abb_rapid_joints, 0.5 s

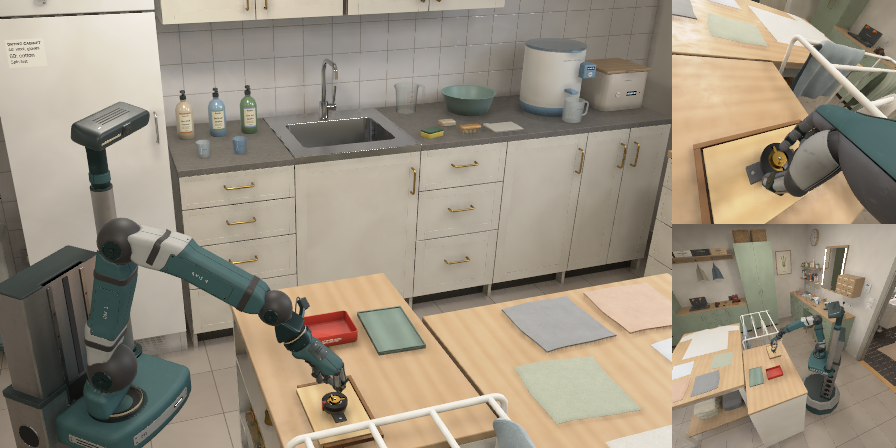R joints -15 5 113 28 30, 543 163 75, -7 29 -95, 98 -15 -11, 23, tips 15 21 125, 15 73 125, 6 44 74. Torso joints 476. Base. Camera 1115 -1051 1104, -38 82 -42, 91 42 0
MoveAbsJ [-15.3,4.7,113.1,28.3,30.1], vmax, fine, tool0;
g_MoveTo 23.0;
Set_thumb [14.8,20.6,124.7];
Set_index [15.0,73.3,125.3];
Set_middle [6.2,44.0,74.1];
Set_torso [476.1];
Set_base [0.0,0.0,0.0];

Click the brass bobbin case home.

MoveAbsJ [-13.2,3.0,112.3,25.7,36.9], vmax, fine, tool0;
g_MoveTo 45.3;
Set_thumb [14.8,5.6,124.7];
Set_index [15.2,88.0,125.2];
Set_middle [6.1,44.0,74.3];
Set_base [0.1,0.0,0.0];
